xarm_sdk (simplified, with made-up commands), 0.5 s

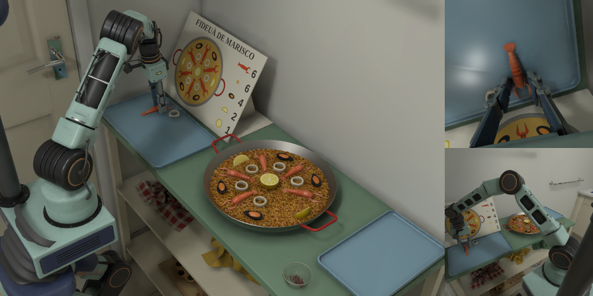R 506 354 808, 9 0 -100, 10 100 1, 34. Base. Camera -302 -1101 1898, 47 63 -61, 80 -59 0
arm.set_servo_cartesian([506.0, 354.2, 808.5, 179.6, 5.2, 174.5])
arm.set_gripper_position(208)
base.move(0.0, 0.0, 0.0)

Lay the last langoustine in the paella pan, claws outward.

arm.set_servo_cartesian([505.9, 354.2, 808.4, 179.6, 5.2, 174.5])
arm.set_gripper_position(85)
base.move(0.0, -0.1, 0.0)
